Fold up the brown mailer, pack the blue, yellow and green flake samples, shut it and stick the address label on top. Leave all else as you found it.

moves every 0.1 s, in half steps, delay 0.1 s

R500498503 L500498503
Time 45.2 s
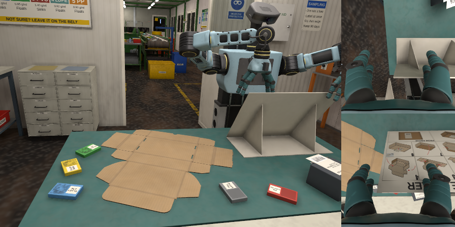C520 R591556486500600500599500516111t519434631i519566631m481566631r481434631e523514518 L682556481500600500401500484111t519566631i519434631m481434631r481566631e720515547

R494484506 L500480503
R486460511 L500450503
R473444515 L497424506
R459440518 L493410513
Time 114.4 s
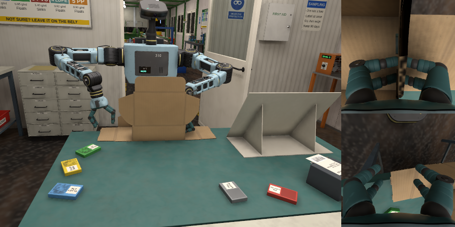C520 R423613527522597493597479514069t519457629i519543629m481543629r481457629e353540577 L520623519500600499599500514000t518507605i519495603m481493602r481505602e576553570

R554502534
R557500500
R550500471503500500500
R539500448506498500500
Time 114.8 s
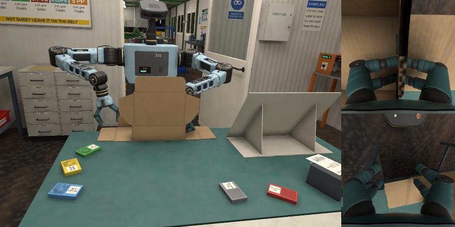C520 R429614534522597494597479514069t519457629i519543629m481543629r481457629e354540575 L520623519500600499599500514000t518507605i519495603m481493602r481505602e575553570

R532500435506498500500
R533498431506498500500
R539498431506498500500
R548498438507500501500
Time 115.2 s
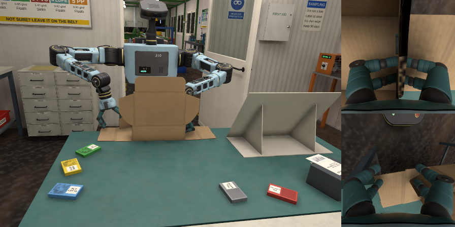C520 R433614527521598497597479514069t519457629i519543629m481543629r481457629e360538565 L520623519500600499599500514000t518507605i519495603m481493602r481505602e575553570

R558498448507500501500
R567498459507500501500e567486434
R574500472507498501500
R578502488507498507500
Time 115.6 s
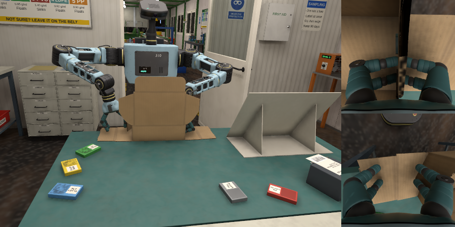C520 R441614517521598501597479514069t519457629i519543629m481543629r481457629e368536554 L520623519500600499599500514000t518507605i519495603m481493602r481505602e575553570

R579504503508498514500
R575508519508498520500
R568510532508498523500
R554508534507498518500
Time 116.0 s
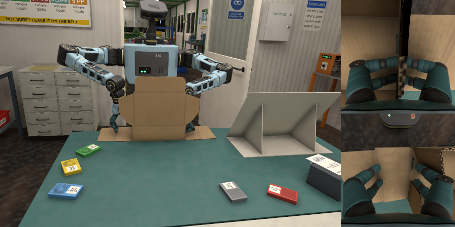C520 R453615516515599506598484514069t519457629i519542629m481543629r481457629e380535545 L520623519500600499599500514000t518507605i519495603m481493602r481505602e576553570

R534504531504500513500
R493498510499500499500i500501500
R451494490494500486500e438502534
R414492484490502479500e398502562
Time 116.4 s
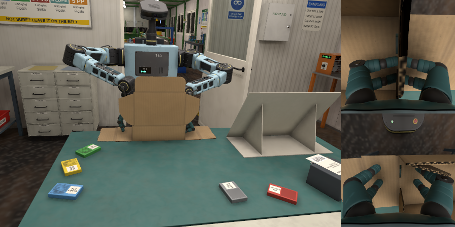C520 R459616521507599509599491514069t519457629i519542629m481543629r481457629e388534541 L520623519500600499599500514000t518507605i519495603m481493602r481505602e576553570

R391490492489502474500
R385488501489504469500
R385484503490504465500
R387482502495504458500
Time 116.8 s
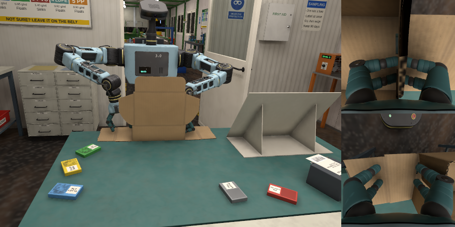C520 R444614519520598503597479514069t519457629i519543629m481543629r481457629e370535553 L520623519500600499599500514000t518507605i519495603m481493602r481505602e576553570

R388480501497504455500
R390480499499504450500
R391478498500504449500
R391480498500504449500
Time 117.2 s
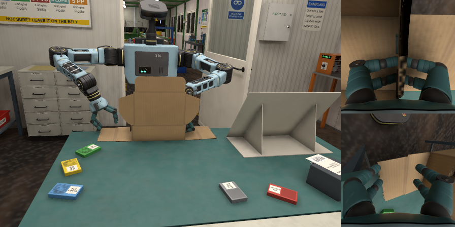C520 R427611519543590500590458512069t519457629i519543629m481543629r481457629e355541573 L520623519500600499599500514000t518507605i519495603m481493602r481505602e576553570

R397480498500504452500
R424484500499504465500
R456490498499502479500
hold
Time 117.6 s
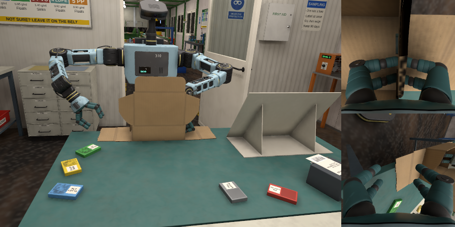C520 R412608519564577499576436510069t519457629i519543629m481543629r481457629e350544587 L520623519500600499599500514000t518507605i519495603m481493602r481505602e576553570

hold
hold
hold
R489520523500502483500
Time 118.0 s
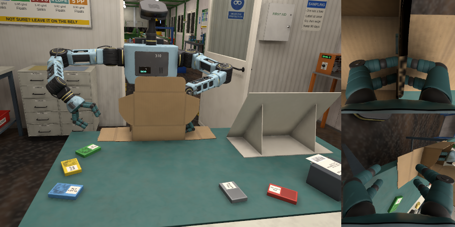C520 R409607519567574499573433510069t519457629i519543629m481543629r481457629e349544588 L520623519500600499599500514000t518507605i519495603m481493602r481505602e576553570

R477544542500504469500
R469568554503506458500
R470578549502506459500
R479570532500504469500
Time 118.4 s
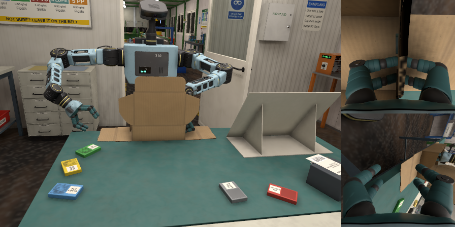C520 R407613524578563498563422509069t519457629i519543629m481543629r481457629e349545592 L520623519500600499599500514000t518507605i519495603m481493602r481505602e576553570

R489554517500504480500
R497538506500502489500
R501530501500502494500
R501528499
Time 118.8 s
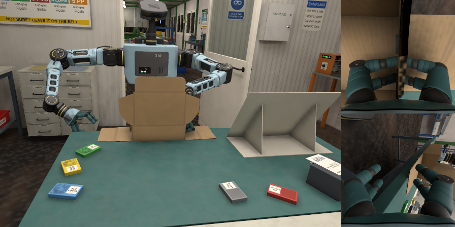C520 R405621527585553497553416508069t519457629i519543629m481543629r481457629e349546589 L520623519500600499599500514000t518507605i519495603m481493602r481505602e576553570

R501526499500500497500
R503526497501500496500
R504526499500500494500e509512477
R506528500500500494500e507522484
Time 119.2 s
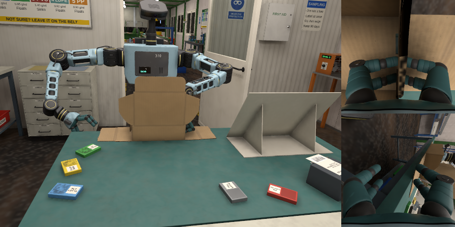C520 R405626527586551497551414507069t519457629i519543629m481543629r481457629e350546585 L520623519500600499599500514000t518507605i519495603m481493602r481505602e576553570

R510542499501500493500e510542487
R518562496501502490500e516570487
R535564496501502490500e517572492
R557550498
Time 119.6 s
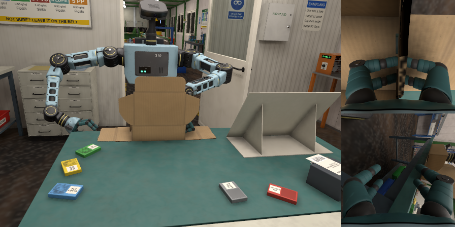C520 R406631526588548498548413507069t519457629i519543629m481543629r481457629e352551582 L520623519500600499599500514000t518507605i519495603m481493602r481505602e576553570

R569526499
R574506500
R558480499499502501500
R537454497499502504500
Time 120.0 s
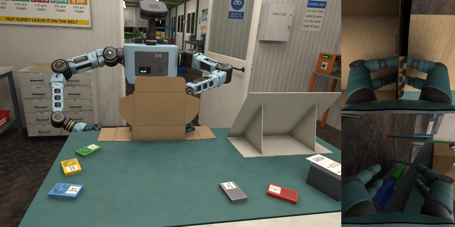C520 R416637526589545498545411507069t519457629i519543629m481543629r481457629e354559581 L520623519500600499599500514000t518507605i519495603m481493602r481505602e576553570

R520430497497502508500
R510414499497502514500
R513404501497500520500
R518400502497498525500
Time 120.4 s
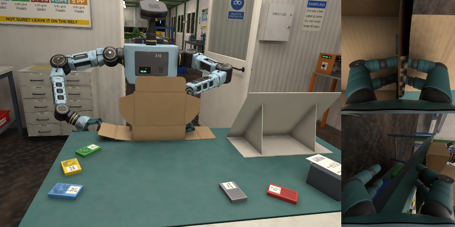C520 R419627525587549496550413507069t519457629i519543629m481543629r481457629e352553583 L520623519500600499599500514000t518507605i519495603m481493602r481505602e576553570

R531402503498496530500
R541406505497492534500
R552414502494484537500
R557422498493476538500
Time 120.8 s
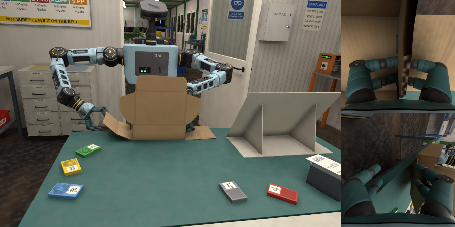C520 R423613526578562497562422509069t519457629i519543629m481542629r481457629e350543587 L520623519500600499599500514000t518507605i519495603m481493602r481505602e576553570

R557436489491468537500
R554446481493464535500
R550456471497462534500m500501501
R551462464498464533500m500502501
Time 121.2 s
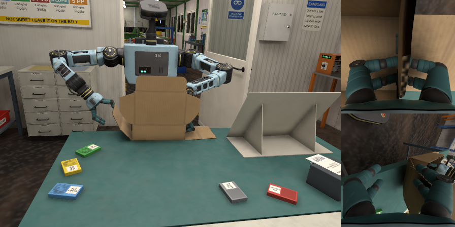C520 R430604525566575505572434522069t519457629i519543629m481542629r481457629e351546583 L520623519500600499599500514000t518507605i519495603m481493602r481505602e576553570

R557466455503470534500
R567468451507482535500
R574472450507498535500e587534389
R578476454507514535500t500501499i500499498m500501498r500501498e587518400
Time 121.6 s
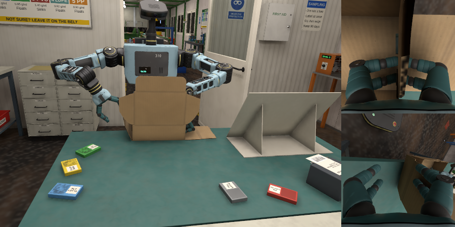C520 R439598518549586516579449534069t519457629i519543629m481542630r481457629e360556568 L520623519500600499599500514000t518507605i519495603m481493602r481505602e576553570

R578484465501524535500t500503500i500495500m500497500r500505500e577504418
R575490476496532535500t500506500i500490500m500491500r500510500
R569500488490532535500t500512498i500481498m500482498r500519498
R564506496486530537500t500518496i500473494m500475494r500527494
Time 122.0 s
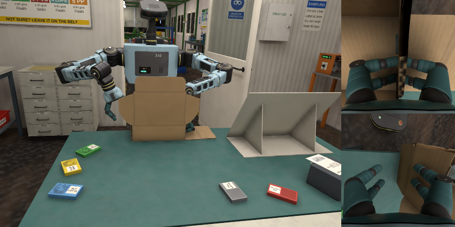C520 R448596513535593513589462525062t519460628i519539629m481537629r481461628e372558554 L520623519500600499599500514000t518507605i519495603m481493602r481505602e576553570

R555516502486522540500t500520494i500470489m500474490r500530489
R549524505487514541500t500521491i500469483m500472484r500531483
R541532505491506540500t500513492i500481487m500482488r500518487
R532534504493502535500t500485495i500521492m500522491r500480493
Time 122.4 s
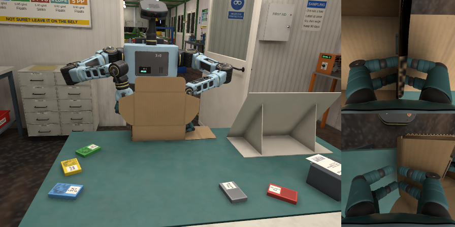C520 R457598512515599502598485514000t519487620i519502616m481506619r481495618e381558546 L520623519500600499599500514000t518507605i519495603m481493602r481505602e575553570

R523530503496500527500t500478500i500536503m500536496r500469501
R514520503497500517500t500479501i500541503m500541497
Ri500531505m500536500
Ri500526503m500527499
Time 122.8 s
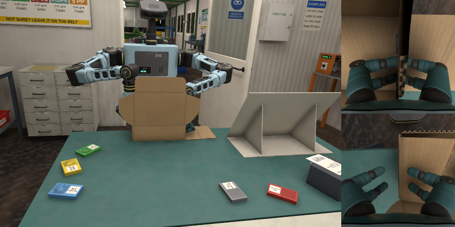C520 R460601512502600499599498514045t519466619i519528614m481531614r481468618e389558542 L520623519500600499599500514000t518507605i519495603m481493602r481505602e575553570

Ri500520503m500521500
Ri500520502m500518500
Ri500519501m500506501
Rm500501500
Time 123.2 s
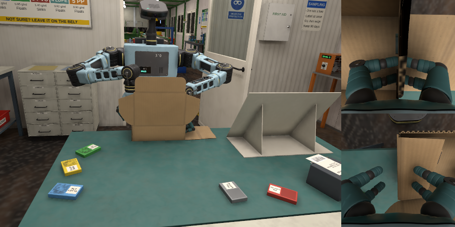C520 R460601512501600499599499514056t519464619i519537618m481537618r481464618e390558542 L520623519500600499599500514000t518507605i519495603m481493602r481505602e576553570

Rm500499500
hold
Rt500503497i500507497m500496497r500504497
R504510501500500500500t500507494i500494495m500492494r500508494
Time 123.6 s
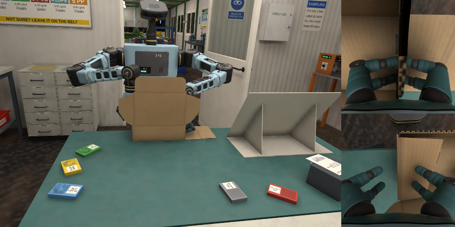C520 R460601512501600499599499514060t519464619i519540620m481537619r481464618e390558542 L520623519500600499599500514000t518507605i519495603m481493602r481505602e576553570

R507518501501500496500t500507494i500492494m500492494
R510524501501500493500t500506495i500491494m500494495r500505495
R510528501503500492500i500494495
R510530501503500492500t500502499i500497499m500497499r500503499
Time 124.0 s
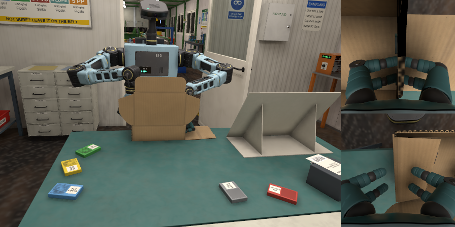C520 R462603512503600500599497513042t519472612i519531614m481528612r481472612e391559542 L520623519500600499599500514000t518507605i519495603m481493602r481505602e576553570

R510530501501500490500t500505498i500490496m500491497r500508497
R510530501t500509495i500486494m500486493r500514493
R508534503t500511493i500483491m500483490r500517490
R504534501t500497501i500503500m500504501r500495501
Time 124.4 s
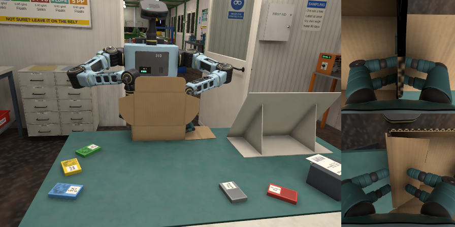C520 R463607512508600500599492513026t519479608i519521609m481519608r481480608e390561543 L520623519500600499599500514000t518508605i519495604m481493602r481505601e576553570

R507538501t500496502i500506501m500508502r500495502
R508544503501498504500t500493503i500511503m500513505r500491504
R504546501501498507500
R499544501500498508500
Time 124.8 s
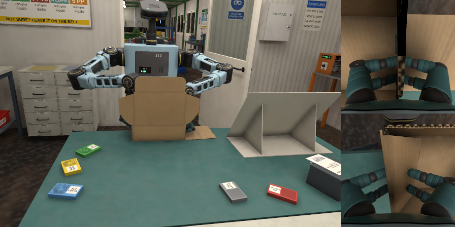C520 R464611512508600500599492513032t519475610i519524609m481524609r481476609e390563543 L520623519500600499599500514000t518508605i519495604m481493602r481505601e576553570

R496544501500498508500t500503498i500496499m500496498r500504498
R496540501500500508500t500504498i500494498m500494497r500506497
R496538501500500508500m500494497
R494530500499500507500t500503499i500495499m500495499r500505498
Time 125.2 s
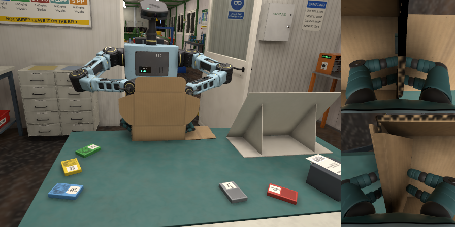C520 R464618512503600500599497514029t519477609i519522608m481522608r481477608e392565543 L520623519500600499599500514000t518508605i519495604m481493602r481505601e576553570

R494520500t500503498i500496499m500496499r500505498
R494512500t500504498i500496499m500496499r500505498
R494506500t500504499i500496499m500496499r500505499
R494504500t500504499i500495498m500495498r500506498
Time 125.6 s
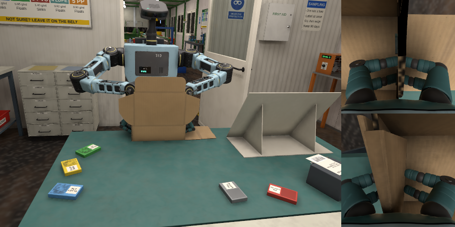C520 R463621512501600499599500513021t519480607i519517607m481518607r481481607e393565544 L520623519500600499599500514000t518508605i519495604m481493602r481505601e576553570

R494504500t500504499i500495498m500494498r500506498
R494502500t500504499i500494498m500494498r500507498
R494502500t500504498i500494498m500494498
Rt500504498i500494498m500494498r500507498
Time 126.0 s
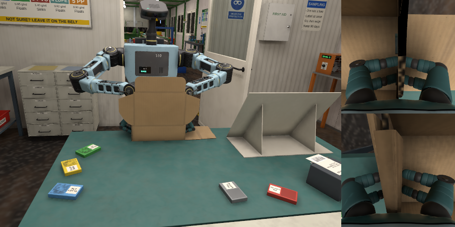C520 R462621512500600499599500513012t519484607i519513605m481513606r481486605e392566544 L520623519500600499599500514000t518508605i519495604m481493602r481505601e576553570

R497502500t500505499i500494498m500494498r500507498
Rt500504498i500494497m500494497r500507497
Rr500507497
Rt500505498i500493497m500493497r500509496
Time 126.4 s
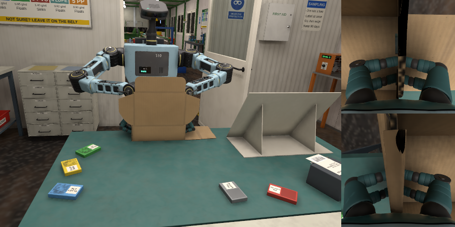C520 R461621512500600499599500513005t519488606i519510605m481510605r481489605e391565544 L520623519500600499599500514000t518508605i519495604m481493602r481505601e576553570

Ri500493496m500493496
Rt500505498i500492496m500492496r500509495
Rt500505497i500492494m500492494r500510494
Ri500491494m500491494 Li500511490m500512492r500489493
R501506501t500506496m500491493r500511493 Lt500496497i500505496m500506497r500495497
R501512501i500491493 L500514506t500501500i500499500m500499500r500501500
R501518501t500504497i500493495m500493495r500509495 L500512506t500503500i500498500m500497500r500502500
R501524501t500503498i500495496m500495496r500507496 L501508507t500505501i500496501m500496501r500504501
R501524501t500502500i500496498m500496498r500506498 L501506507t500513502i500487502m500488504r500512504
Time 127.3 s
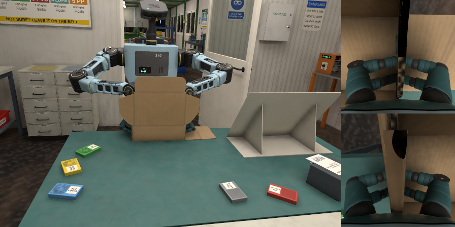C520 R461621512501600499599499513003t519489606i519509605m481509606r481489606e391566544 L520623519500600500599500514000t518508605i519493604m481491602r481508601e575553570

Rr500505498 L501504507500502500500t500512503i500489504m500490506r500511506
Rt500501500i500497499m500497499r500504499 L503496506t500521505i500484505m500486508r500515508
R501524501 L506484503t500515504i500495503m500496504r500505504
R501528501i500498500 L504464501t500522507i500487507m500489507r500510507
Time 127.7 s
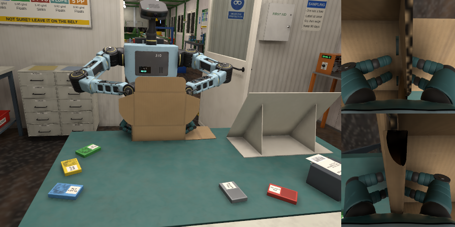C520 R461621512501600499599499513004t519489606i519509605m481509605r481489605e392566544 L520622520500600500599500513021t518519607i519482607m481481607r481519607e575553569

R501536501t500501500m500498500r500503500 L501442499t500533515i500477520m500476520r500522520
R501538501 L499418499t500522517i500481519m500480519r500519519
L499402499t500509511m500487513e511452503
Re504506501 L513404504500500506500t500495505i500496505m500495505r500506505e524456513
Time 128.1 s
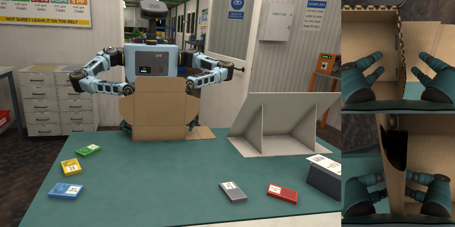C520 R461622512501600499599499513005t519488606i519509605m481509605r481489605e391566544 L520613520500600500599500513074t518550626i519460626m481460626r481539626e577550570

L530418510499500513500t500494502
L558448524496498524500
L583478536493498535500
L602500546491498542500
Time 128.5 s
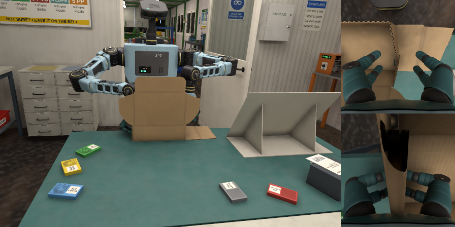C520 R461622512502600499599499514005t519488606i519509605m481509606r481488606e391565544 L525601523493600498599508513069t518543629i519457629m481457629r481543629e582544574

L611512550488498545500
L614518553488498548500
L616520554488498548500
L617520553487496549500
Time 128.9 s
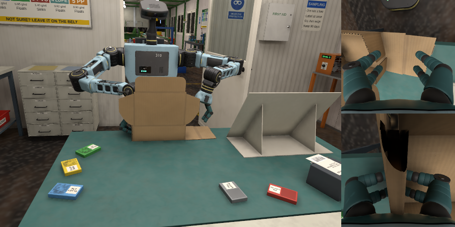C520 R461622512502600499599499514005t519488606i519509605m481509606r481488606e391565544 L539602529472596492595529513069t518543629i519457629m481457629r481543629e596546596

L617518553487496549500
L617520553488496548500
L616520552487496547500
L593516540488498537500
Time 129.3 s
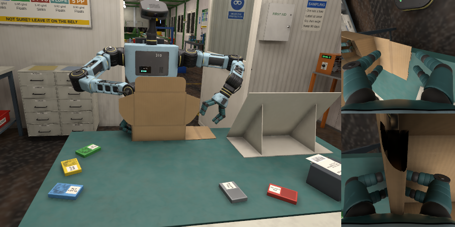C520 R461622512502600499599498514005t519488606i519509606m481509606r481488606e391565544 L558605539446582485582556511069t518543629i519457629m481457629r481543629e602545619

L559510523
hold
hold
L501502496501500501500
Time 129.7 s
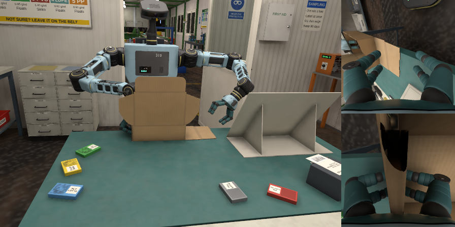C520 R461622512502600499599498513005t519488606i519509606m481509606r481488606e391565544 L567606544435574481574567509069t518543629i519457629m481457629r481543629e602543626

hold
hold
R499530501
R499520501t500505498i500493496m500493496r500509496
R500512500t500509493i500487489m500486489r500515488
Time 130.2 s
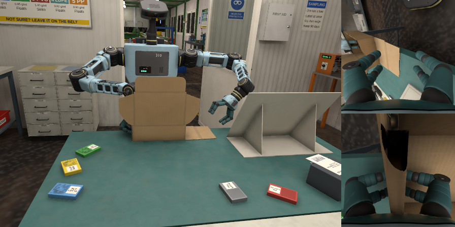C520 R461622512502600499599499514005t519488606i519509606m481509606r481488606e391565544 L567606544435574481574567509069t518543629i519457629m481457629r481543629e602543626

R500506500t500512491i500484486m500484486r500518485
R500504500t500511491
Rm500484486
hold
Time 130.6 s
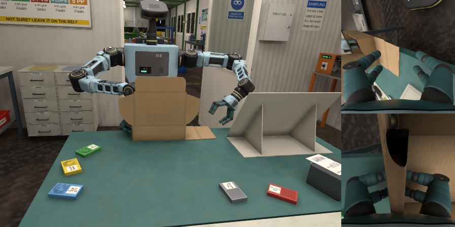C520 R461621512501600499599499514002t519489606i519508605m481508606r481490606e391565544 L567606543435574481574567510069t518543629i519457629m481457629r481543629e602543627

Rm500484485
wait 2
R500510503t500508494i500487489m500487489r500515489
R500516503t500506496i500491493m500490492r500511492
R499522501t500504497i500493495m500493494r500509494
R499528501t500503498i500494496m500494496r500507496
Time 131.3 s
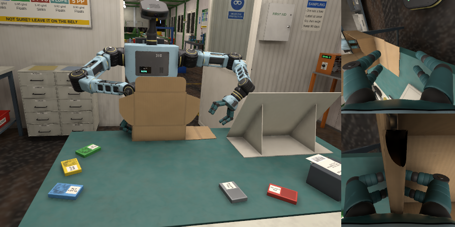C520 R461621512501600499599499514003t519489606i519508606m481508606r481489606e391565544 L568606543435574481574567510069t518543629i519457629m481457629r481543629e602543627

R499532501i500496497m500495497r500506497
R499536501t500502499i500496498m500496498r500505497
R499536501i500497498m500497498r500505498
Rt500501500i500497499r500504499
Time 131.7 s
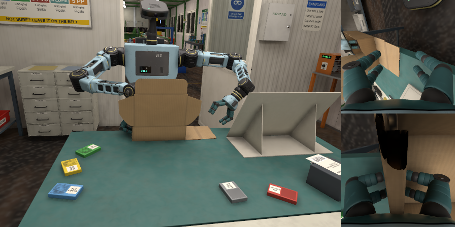C520 R461622512501600499599499514004t519489606i519509606m481509606r481489605e391565544 L567606544435574481573567509069t518543629i519457629m481457629r481543629e602543626

Rm500497499
Ri500498499m500498499
hold
Rr500503500
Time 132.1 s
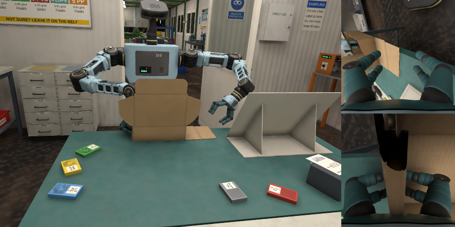C520 R461622512501600499599500513005t519488606i519509606m481509606r481489605e392565544 L567606544435574481574567509069t518543629i519457629m481457629r481543629e602543626

hold
hold
Ri500498500
hold
